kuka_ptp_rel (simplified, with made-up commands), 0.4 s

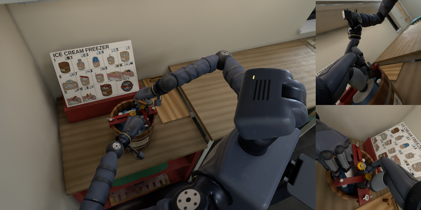R joints 82 40 -89 115 53 -65 57, 525 -68 249, 1 1 -100, 90 43 1, 15, tips 10 34 123, 26 61 125, 8 67 125, -10 40 60, -21 40 54. L joints 55 48 -79 109 137 -17 -76, 461 -8 232, 14 -66 -74, -17 72 -67, 0, tips 21 -44 80, 18 -47 124, 6 -44 74, -10 -40 67, -22 -39 60. Torso joints 725. Base. Camera 101 396 1063, 36 -51 -78, -76 -64 6

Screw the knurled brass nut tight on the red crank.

R: PTP_REL {A1 -0.94, A2 -4.23, A3 0.76, A4 1.05, A5 -5.72, A6 -12.77, A7 17.94}
R: GRIP(0.5)
R: SET_thumb({thumb_x 3.2, thumb_y 0.8, thumb_z -0.8})
R: SET_middle({middle_x -0.3, middle_y -1.0, middle_z -0.1})
R: SET_ring({ring_x 0.2, ring_y 1.5, ring_z -2.8})
R: SET_little({little_x -0.7, little_y 2.0, little_z -3.7})
L: PTP_REL {A1 0.11, A2 -0.05, A3 -0.13, A4 0.02, A5 -0.06, A6 0.10, A7 0.09}
